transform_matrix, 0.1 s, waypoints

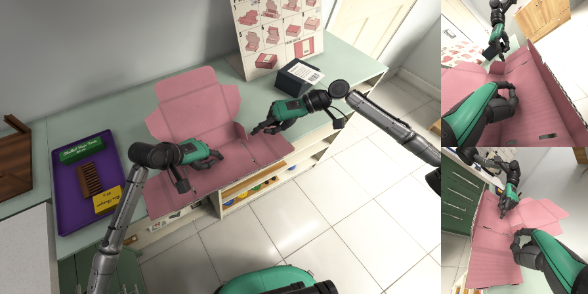R 581 -60 927, 5 30 -95, 16 94 30, 0, tips 33 78 94, 29 111 121, 6 40 64, -10 38 59, -22 37 54. L 514 179 905, 4 -7 -100, -48 87 -8, 0, tips 33 -78 94, 29 -110 121, 6 -40 64, -10 -37 59, -22 -38 54. Base. Camera 207 172 1464, 55 -9 -83, -21 -98 -3
right matrix: -0.985 0.164 0.051 0.581 0.172 0.940 0.296 -0.060 0.000 0.300 -0.954 0.927; gripper: 0.000; thumb: 0.033 0.078 0.094; index: 0.029 0.111 0.121; middle: 0.006 0.040 0.064; ring: -0.010 0.038 0.059; little: -0.022 0.037 0.054
left matrix: -0.876 -0.480 0.043 0.514 -0.481 0.874 -0.067 0.179 -0.006 -0.079 -0.997 0.905; gripper: 0.000; thumb: 0.033 -0.078 0.094; index: 0.029 -0.110 0.121; middle: 0.006 -0.040 0.064; ring: -0.010 -0.037 0.059; little: -0.022 -0.038 0.054
base: 0.000 0.000 0.000

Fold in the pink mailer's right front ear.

right matrix: -0.951 0.286 0.117 0.525 0.309 0.874 0.375 -0.121 0.005 0.393 -0.920 0.903; thumb: 0.033 0.079 0.095; ring: -0.009 0.037 0.060; little: -0.022 0.038 0.055
left matrix: -0.883 -0.470 0.011 0.509 -0.470 0.883 -0.008 0.183 -0.006 -0.013 -1.000 0.889; index: 0.028 -0.081 0.127; middle: 0.006 -0.041 0.064
base: 0.001 0.000 0.000
